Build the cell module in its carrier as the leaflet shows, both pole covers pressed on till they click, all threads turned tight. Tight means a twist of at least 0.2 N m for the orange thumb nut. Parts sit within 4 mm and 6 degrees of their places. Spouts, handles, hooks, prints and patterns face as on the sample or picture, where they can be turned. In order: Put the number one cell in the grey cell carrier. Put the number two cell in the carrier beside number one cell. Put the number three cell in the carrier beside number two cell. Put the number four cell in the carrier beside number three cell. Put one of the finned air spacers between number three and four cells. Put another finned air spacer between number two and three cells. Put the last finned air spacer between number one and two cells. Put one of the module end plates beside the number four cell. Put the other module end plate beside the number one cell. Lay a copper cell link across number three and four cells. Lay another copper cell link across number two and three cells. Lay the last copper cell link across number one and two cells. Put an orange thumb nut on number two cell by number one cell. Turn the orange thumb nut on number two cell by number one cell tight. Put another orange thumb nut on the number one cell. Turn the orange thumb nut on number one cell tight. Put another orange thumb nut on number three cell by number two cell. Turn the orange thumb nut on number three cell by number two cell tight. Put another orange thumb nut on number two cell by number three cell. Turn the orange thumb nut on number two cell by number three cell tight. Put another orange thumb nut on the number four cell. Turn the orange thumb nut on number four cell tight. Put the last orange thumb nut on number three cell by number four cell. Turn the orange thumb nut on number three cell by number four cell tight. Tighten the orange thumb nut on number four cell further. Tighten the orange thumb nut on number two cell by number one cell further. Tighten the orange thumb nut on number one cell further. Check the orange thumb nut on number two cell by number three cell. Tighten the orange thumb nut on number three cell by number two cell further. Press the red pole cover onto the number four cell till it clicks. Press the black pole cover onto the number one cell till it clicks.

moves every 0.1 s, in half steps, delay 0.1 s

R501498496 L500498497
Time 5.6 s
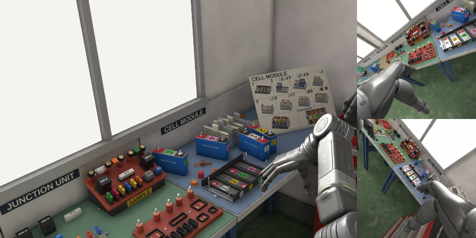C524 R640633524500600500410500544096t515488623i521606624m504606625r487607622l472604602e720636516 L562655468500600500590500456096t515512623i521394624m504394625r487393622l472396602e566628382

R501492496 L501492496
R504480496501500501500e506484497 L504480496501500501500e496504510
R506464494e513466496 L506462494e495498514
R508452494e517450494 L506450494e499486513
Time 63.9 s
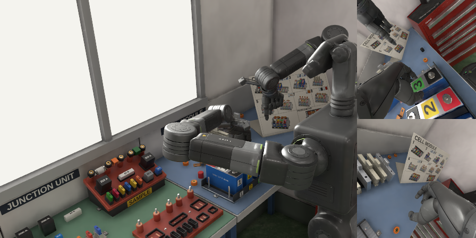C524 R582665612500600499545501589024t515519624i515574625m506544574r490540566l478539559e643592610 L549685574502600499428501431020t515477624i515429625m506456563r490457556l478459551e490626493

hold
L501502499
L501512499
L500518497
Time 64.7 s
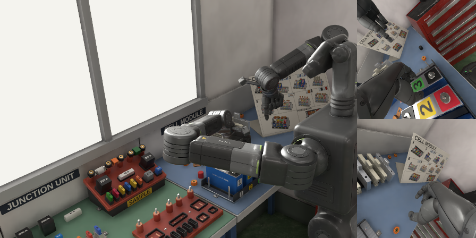C524 R583665612499600499545501589024t515519624i515574625m506544574r490540566l478539559e643592610 L549690574502600500428501431019t515477624i515429625m506456563r490457556l478459551e490629494

hold
L501492499
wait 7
Lt505458482i508543480
L501498499t502479494i503522494
Lt500501500i501500500
Li500499500
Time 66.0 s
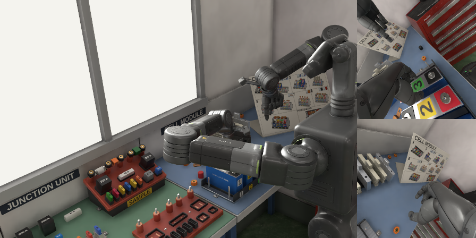C524 R583665612499600499545501589024t515519624i515574625m506544574r490540566l478539559e643592610 L549690574502600499427501431020t515477624i515429625m506456563r490457556l478459551e490629494

Lt500501500i500498500
Lt500501500i500498500
Lt500502500i500497500
Lt500502500
Li500499500
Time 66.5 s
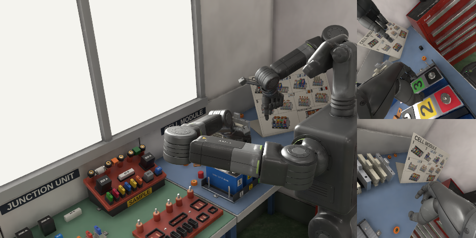C524 R583665612499600499545501589024t515519624i515574625m506544574r490540566l478539559e643592610 L549690575502600500428501431025t515481624i515425626m506456563r490457556l478459551e490629494

Lt500503500i500502500m500501503r500501502l500501502
hold
hold
Lt500503500
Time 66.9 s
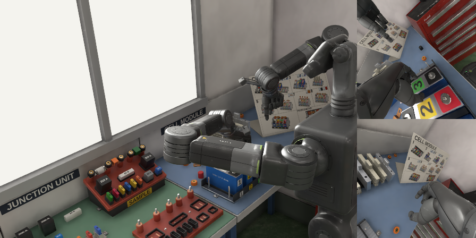C524 R583665612499600499545501589024t515519624i515574625m506544574r490540566l478539559e643592610 L549690575502600499427501431026t515482624i515426626m506457566r490459558l478460553e490629494

Rt500499500i500501500 Lt501504500
R490486499t500494500i500507500 L498484496
R472468501t500492500i500508500 L500464494t501504500
R444464506500502500500 L486440485t500504499
R415476507501504499500 L469424469t500499500m500500502r500500502l501500502
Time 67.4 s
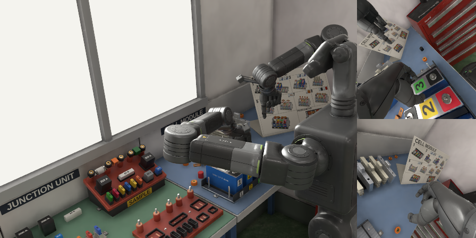C524 R579661613499600499545501589034t515513624i515581625m506544574r490540566l478539559e642591609 L549686574502600499427501431029t515485624i515426626m506456566r490459558l478460553e490628493

R397498510501504499500 L447422455t500497500m500500505r500502503l500500503e484474434
R389510510501504501500 L432432441t500496501m500500506r501502504l500500503e483478420
R390520511501504501500 L424444435m500500505r500502503l500500503
R394526513501504501500 L424452432t499498500m500500503r500500502
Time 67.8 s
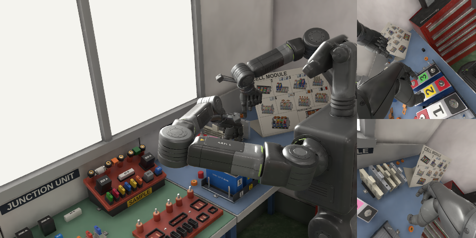C524 R559661616500600499548500588036t515511624i515582625m506544574r490540566l478539559e624592606 L537672565502600500428501431026t515482624i515426626m506457571r490460562l478460556e487623481

R397532512501504501500e401540470 L421458432499500501500m500500502r500500502
R399538514501504501500e400548464 L421464432t500499500l501500501
R404544514501504501500e405558463 L421470432r500500502
R407552513501504501500e410570459 L420474431
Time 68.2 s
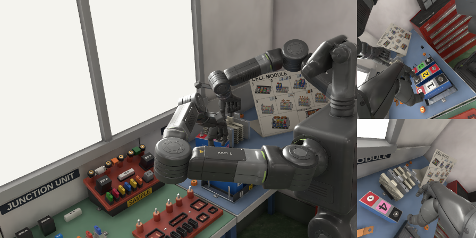C524 R537668618501600500550500587036t515511624i515582625m506544574r490540566l478539559e604600600 L521664551501600500428501431024t515481624i515426626m506457574r490461564l478460558e485624464

R424554512e426578468 L419482432499500501500r500499501l500501501
R447552508501502501500e448578480 L417488431r500499501
R475538507e473558494 L432504441
R492518503e488526495 L449518455
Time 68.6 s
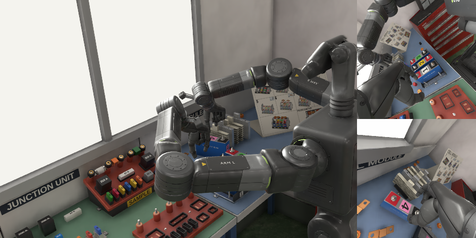C524 R523679620501600500552500586036t515511624i515582625m506544574r490540566l478539559e588615594 L504661537501600500428501431024t515481624i515426626m506457574r490460566l478461559e487626449

R501502501 L475522474
L489512488
hold
L504498501501500501500
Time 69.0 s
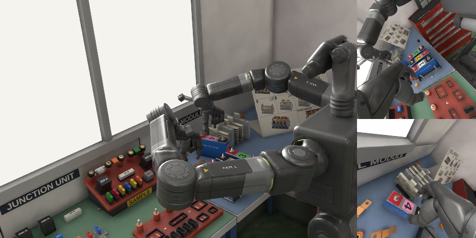C524 R522680620500600500552500586036t515511624i515582625m506544574r490540566l478539559e587618593 L498665532501600500428500431024t515481624i515426626m506457574r490460566l478461559e488629443

L504498501
hold
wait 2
R506498500 L504498501
L504498504
